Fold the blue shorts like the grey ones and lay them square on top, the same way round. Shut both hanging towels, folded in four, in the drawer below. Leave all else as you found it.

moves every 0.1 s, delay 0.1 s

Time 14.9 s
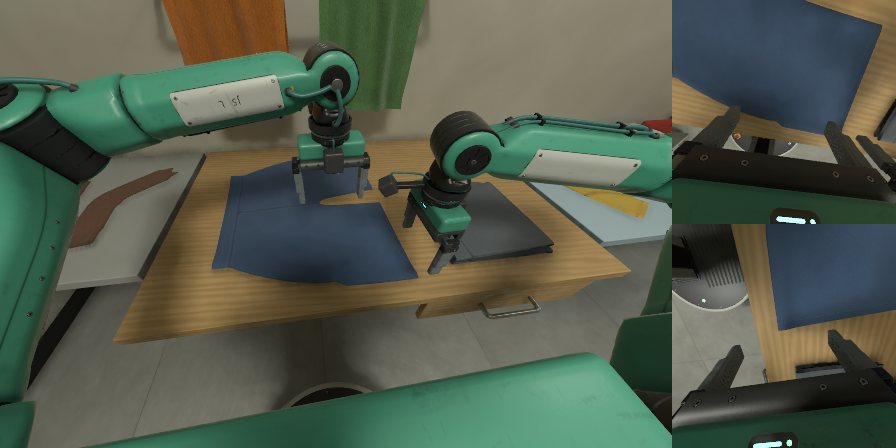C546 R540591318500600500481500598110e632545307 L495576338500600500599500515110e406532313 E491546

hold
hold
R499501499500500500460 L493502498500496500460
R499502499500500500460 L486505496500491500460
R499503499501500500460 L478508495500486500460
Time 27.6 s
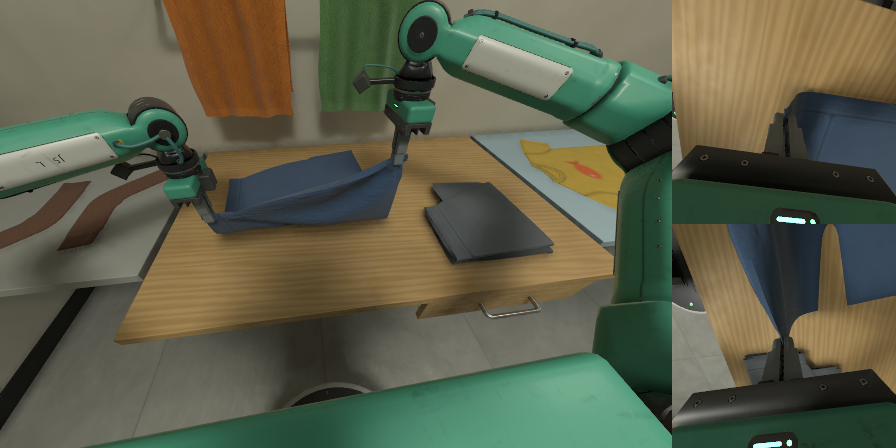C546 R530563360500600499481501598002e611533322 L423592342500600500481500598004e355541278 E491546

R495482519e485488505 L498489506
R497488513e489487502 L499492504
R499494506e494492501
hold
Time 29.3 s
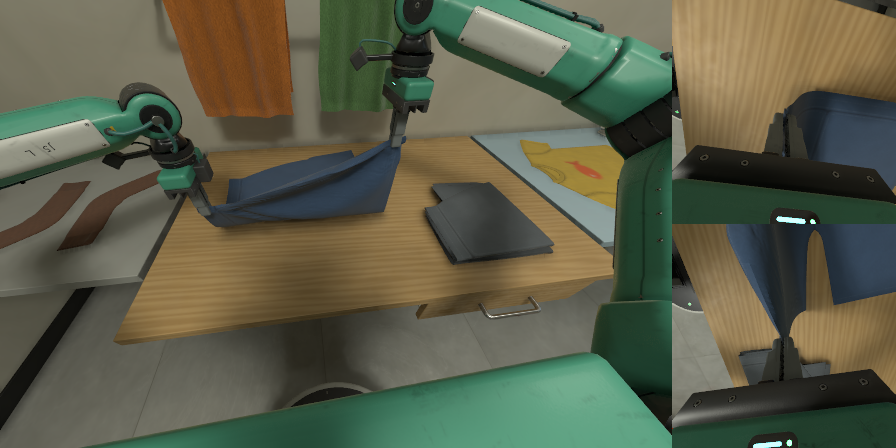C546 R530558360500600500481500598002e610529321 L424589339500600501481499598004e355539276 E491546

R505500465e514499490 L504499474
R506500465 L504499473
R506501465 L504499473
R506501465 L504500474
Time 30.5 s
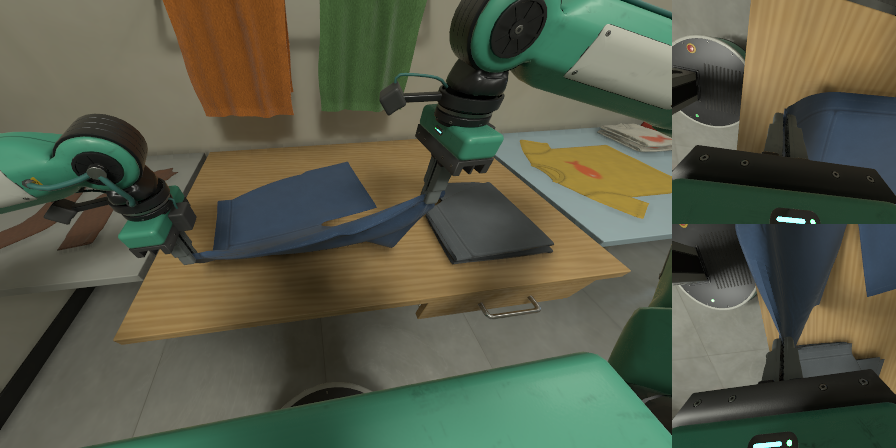C546 R537561316500600500481499598002e627528308 L429589306500600501481499598004e347539263 E491546

R505500473e506496492 L503500479
R503500481 L503500485
R501500489 L502499492
R501500496
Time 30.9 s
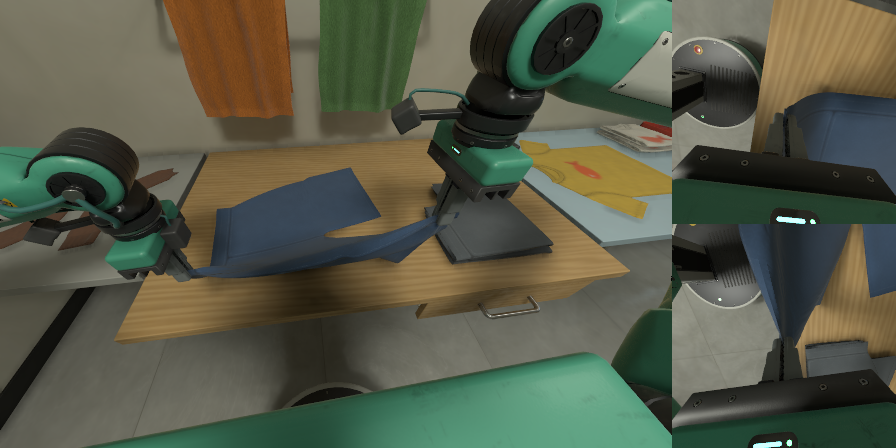C546 R538561307500600500481500598002e629527305 L430589300500600500481500598004e346540261 E491546

hold
hold
hold
R498497507 L499498502
R496495516500499500500 L498497506
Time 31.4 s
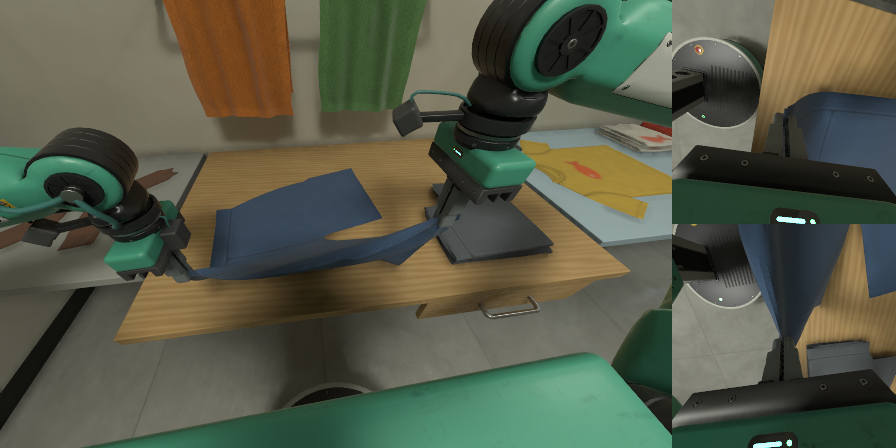C546 R538561307500600500481500598002e628527306 L430589300500600500481500598004e346540261 E491546

R494493526 L497496511500499500500
R493492533500499500500 L497495514500498500500
R493491536501498499500e487498512 L497494514
R492491536e486496511 L497494514500499500500
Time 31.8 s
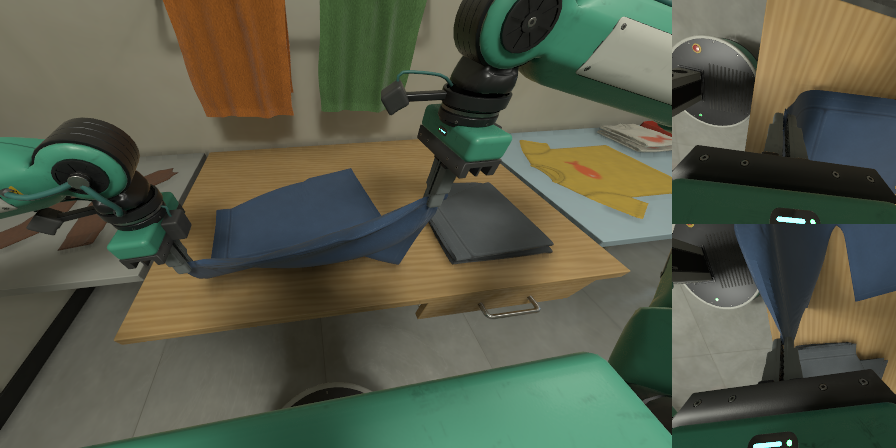C546 R535558320500600499480501598002e624527310 L429588305500600500479500598004e347539263 E491546

R492491536501499500500e485498512 L496493514500498500500e503495504
R492491536e485500513 L496493514
R492491536501498500500e484497512 L497494514501499500500
R492491535501498500500e483491509 L497495514501498500500
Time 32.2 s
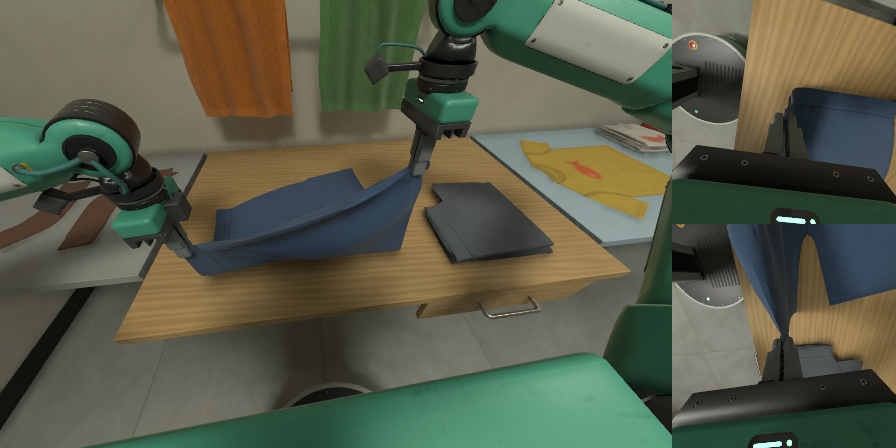C546 R532554336500600499478501598002e617526315 L427585312500600500478500597004e348538264 E491546

R494492528e487487504 L498495511
R496494519e490491503 L498496507
R498496509e495497502 L499498503
R500498502
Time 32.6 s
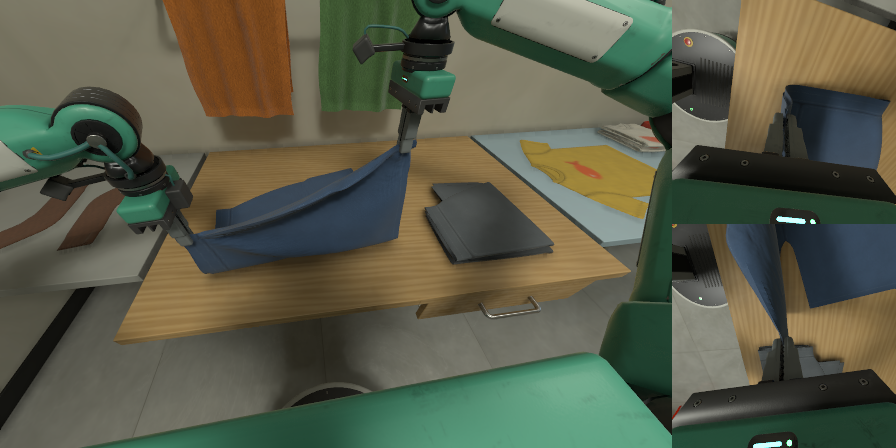C546 R529552347500600500476500597002e613522316 L426583316500600500476500597004e349537265 E491546

hold
R500499499500499500500
R500499499
hold
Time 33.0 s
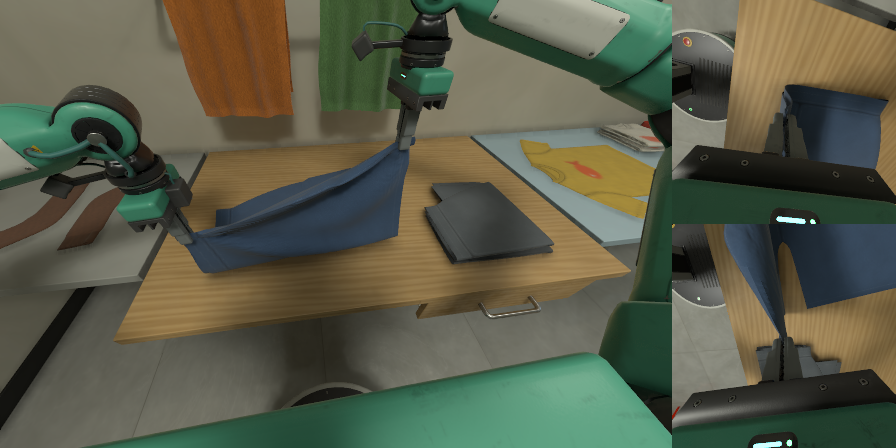C546 R529551348500600500476500597002e613522317 L426583317500600501476499597004e349537266 E491546

hold
B507500500
B519501500
L500500502 B531502499
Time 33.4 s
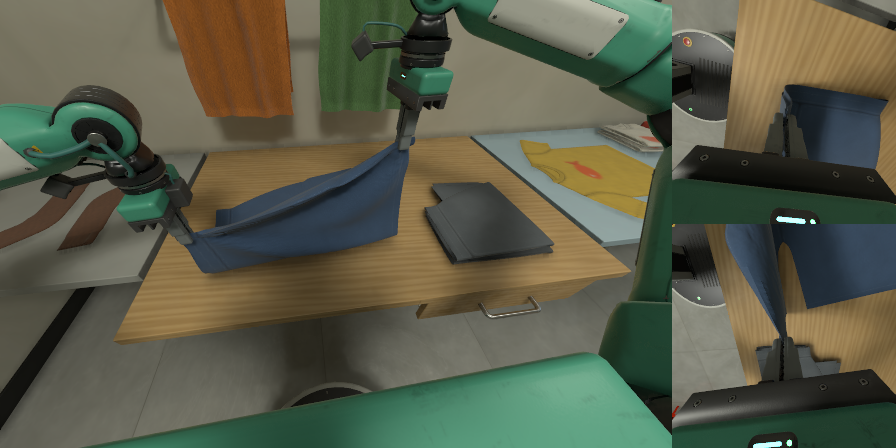C546 R529551348500600500476500597002e612522319 L426583317500600501476499597004e348537268 E491546

B537503499
L500500500499500500500 B534503499
B523502499
hold
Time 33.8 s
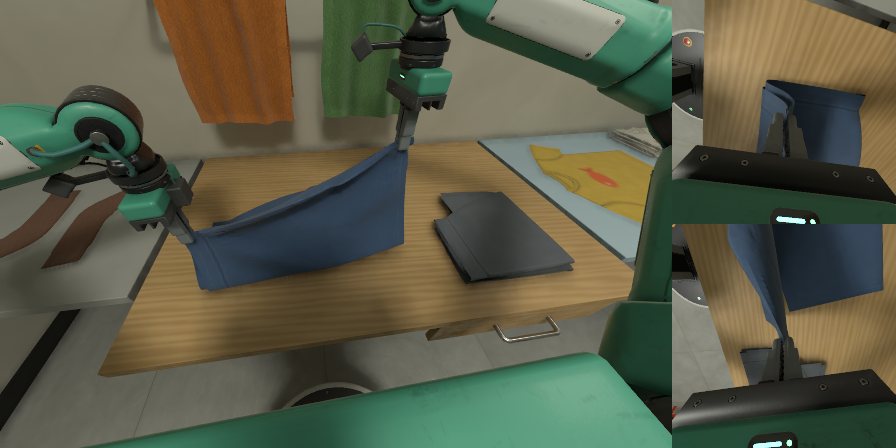C546 R529552348500600499476501597002e613522316 L426584316501600499476501597004e349537265 E491546

hold
hold
hold
hold
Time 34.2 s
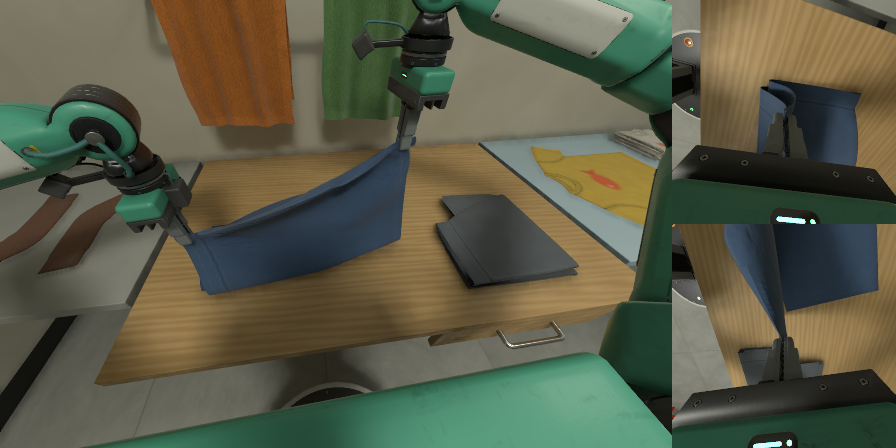C546 R529551348500600500476500597002e613522317 L426583316500600501476500597004e349537266 E491546

hold
hold
hold
hold
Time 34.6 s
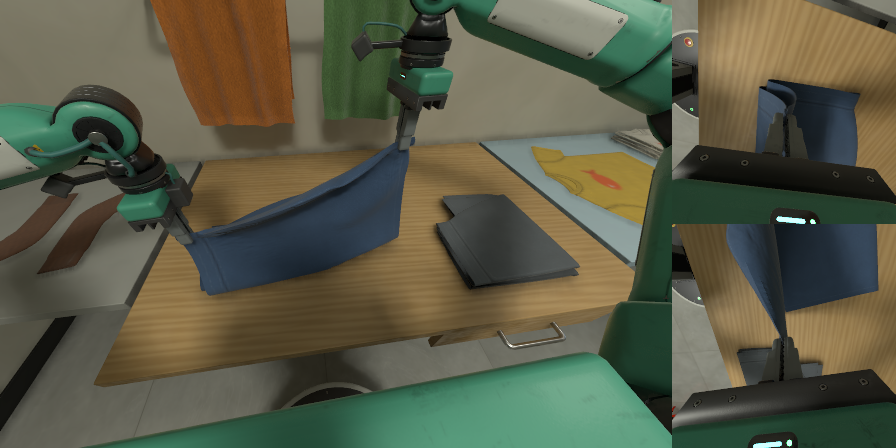C546 R529552348500600500476500597002e613522317 L426583316500600500476500597004e349537266 E491546

L500499500
R500500500
R499503503 L500501501
R497508509499499500500 L499503504499499500500
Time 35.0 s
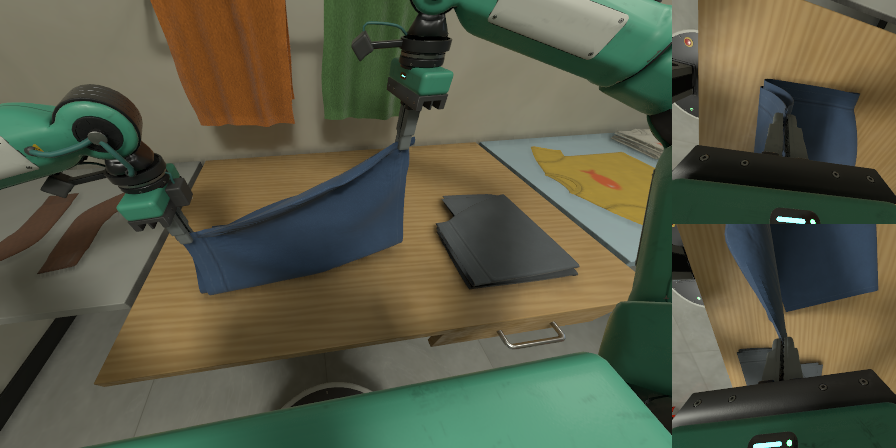C546 R529552348500600500476500597002e612522317 L426583317500600500476500597004e349537266 E491546

R495514516 L498506508498499500500
R494518521498499500500 L497508511498499500500
R494520523498499499500 L496508513498498500500
R494521522498498499500 L497508512498498500500
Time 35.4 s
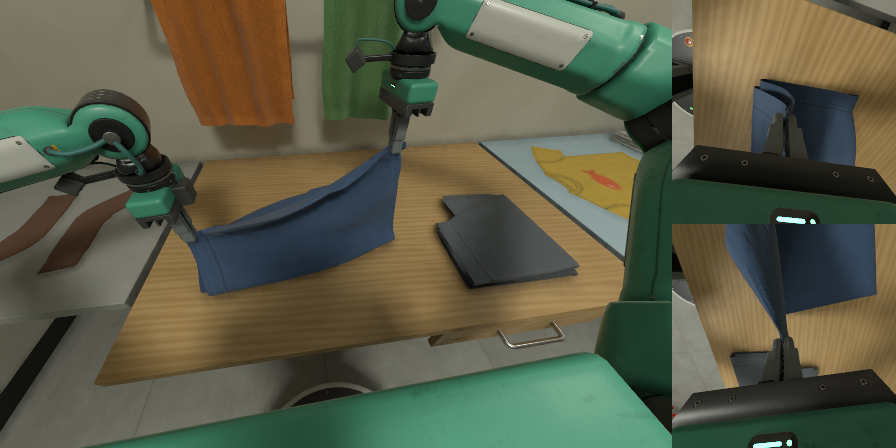C546 R526559356500600497474503597002e608526321 L425586321500600497475503597004e350539268 E491546

R494521522499498500500e487509511 L497508511498499500500
R493521522499499500500e487508510 L497509511498499500500
R494521522499499500500e486510511 L497509512498498500500
R494522522498499500500e484512512 L496510512498498500500
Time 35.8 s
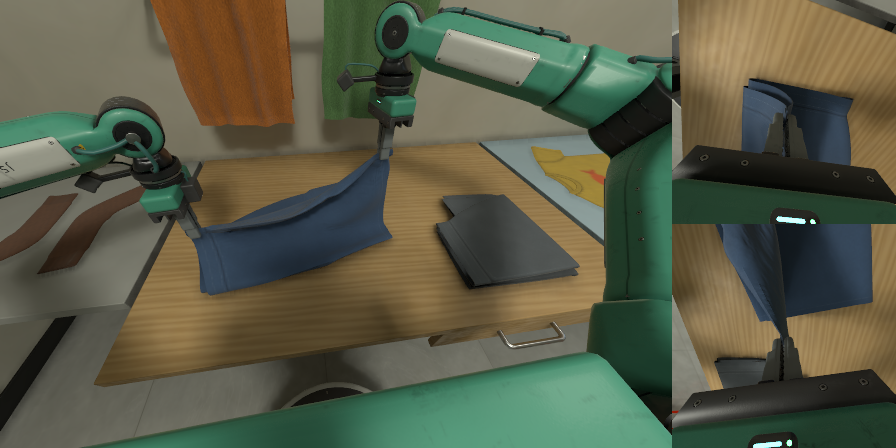C546 R523568366501600494472506596002e602530326 L424591326501600494472506596004e351541272 E491546

R494522521498498500500e484511511 L496510511
R494522521498498500500 L497509511498498500500
R494521521498499500500 L497509511498498499500
R494522521498500499500 L497510511498499499500
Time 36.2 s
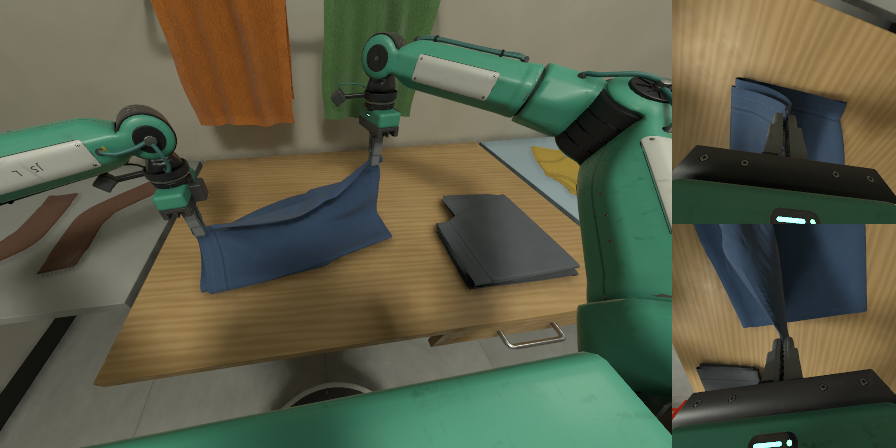C546 R520578376501599490470510595002e596535330 L422595332501600490470510595004e353543275 E491546

R494523520498500499500 L497511510497500500500
R494523520498500500500 L497511510497500500500
R495523520498500500500 L497511510497500500500
R495523519497500499500 L497511510497500500500
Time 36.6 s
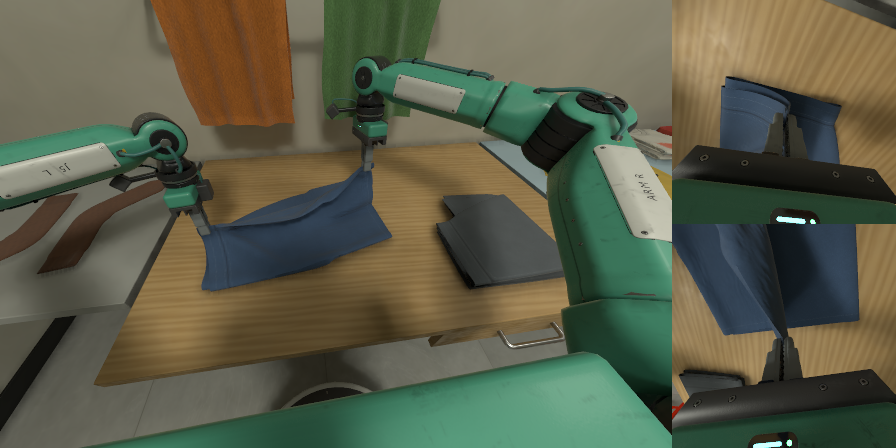C546 R517589386502599486470514594002e587541335 L420600337502599486470514594004e355545278 E491546

R494523519497500499500e473510509 L497511510497500499500
R494524519498500499500 L497512510497500499500
R494523519498499500500 L497512510497500500500
R495524518497500500500 L497512509497500500500
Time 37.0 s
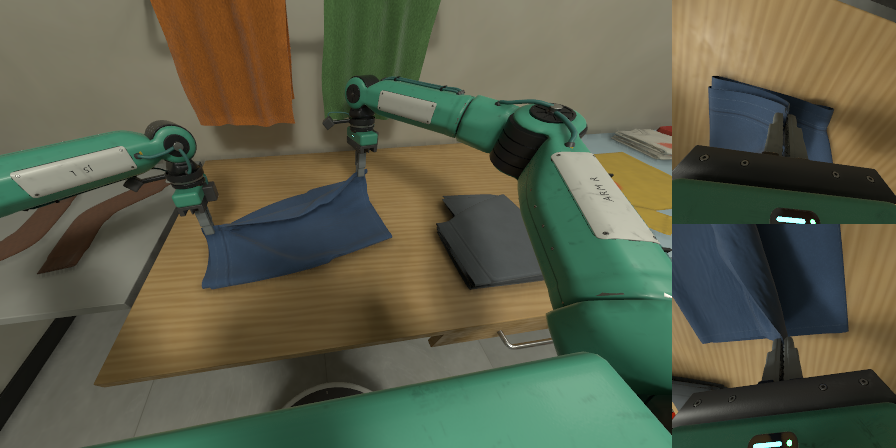C546 R515600394503598481470519594002e577547338 L419606342503598481470519594004e357548282 E491546

R496524519497500499500 L497512509497500499500
R496524518498500499500 L498512509497500499500e508503510
R496520514498500500500 L498511507498500500500e508504510
R497514510499500500500 L498507505e506505508
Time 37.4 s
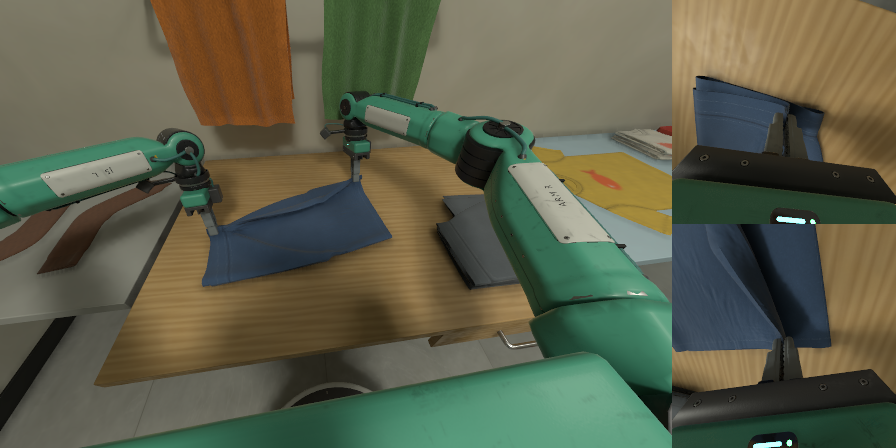C546 R512610403504597476470524593002e564554340 L418612346504597476470524592004e360550285 E491546

R499507504 L499503502e504502505
L500499500500500500500
L501499499
hold
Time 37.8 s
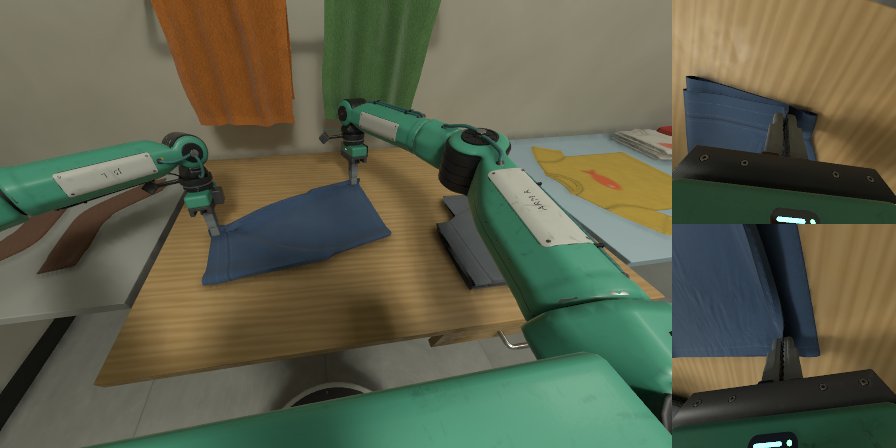C546 R511613405504597476470524592002e561555340 L417613347504597476470524592004e360550286 E491546

hold
hold
hold
hold
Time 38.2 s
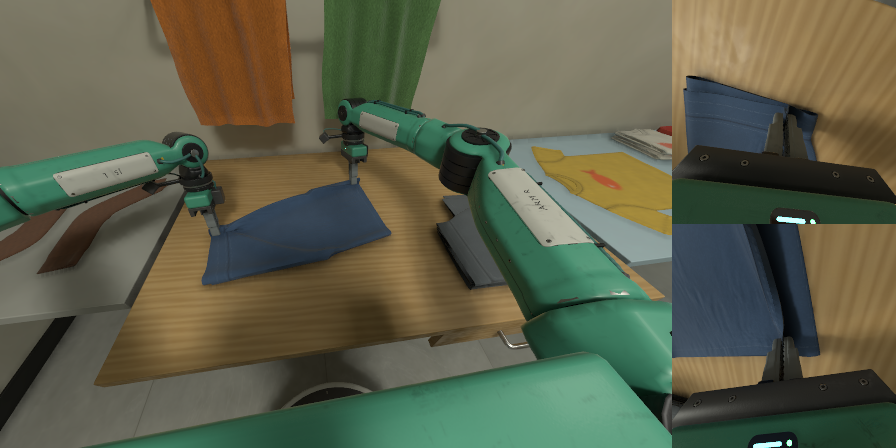C546 R511613405504597476470524592002e561555340 L417614347504597476470524592004e360550286 E491546

hold
hold
hold
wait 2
R500499503 L500499502
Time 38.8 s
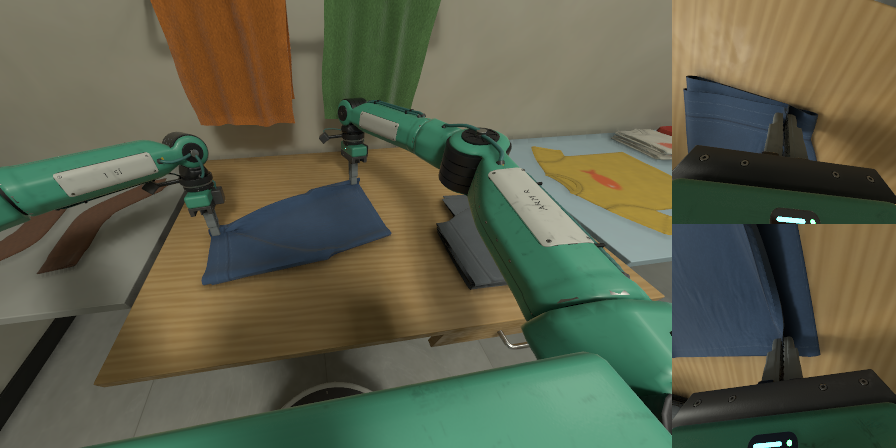C546 R511613405504597476470524592002e561555340 L417614347504597476470524592004e360550286 E491546

R499500507 L499499504
R498501507 L498500505
R499501506 L498500504
R500500503 L499499502
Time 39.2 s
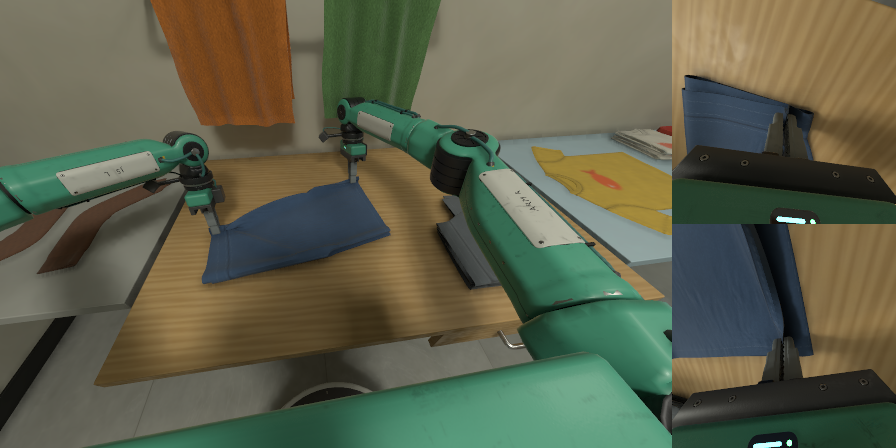C546 R511614408503597476470524592002e554556340 L416614349504597476470524592004e361550286 E491546

R501499500
hold
hold
R501499499500500500540 L501499499500500500540
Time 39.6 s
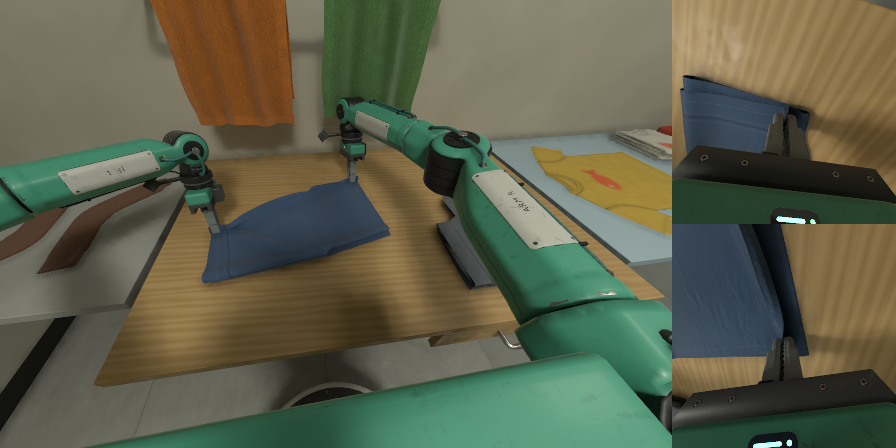C546 R510614409504597476470524592002e554556340 L416614350504597476470524592004e361550287 E491546

R501499499500500500540
R501500498500500500529
hold
hold
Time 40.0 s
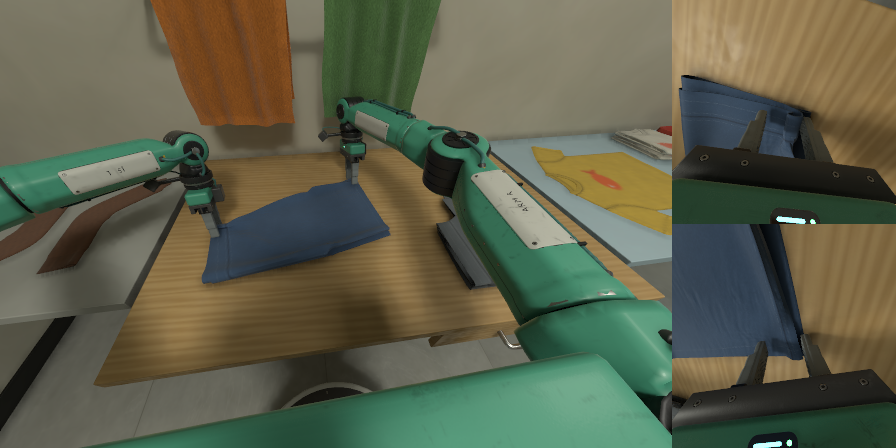C546 R511614409504597476470524592044e553557340 L416614350504597476470524592044e361550287 E491546

hold
L500499500
R500496502503500500500 L499497504501500500500
R499493508506500501500 L498493509504500501500
